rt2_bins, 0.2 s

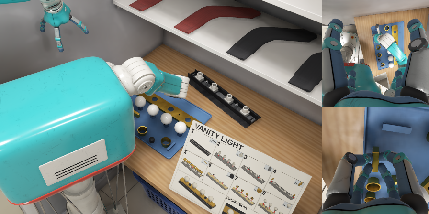R 279 -273 43, 0 0 -100, -30 -95 1, 14, tips 0 -14 122, 15 0 122, 0 14 122, -15 0 122. L 273 -140 510, 32 -19 -93, 78 -50 37, 126, tips 0 73 123, 73 0 123, 0 -73 123, -73 0 123. Base. Camera -698 70 1157, 58 -36 -73, -51 -86 2

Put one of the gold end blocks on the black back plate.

0 123 117 151 129 129 117 255 128 128 128 128 128 128 128 128 128 128 128 128 128 128 128 128 128 128 0 128 128 128 128 128 128 128 128 128 128 128 128 128 128 128
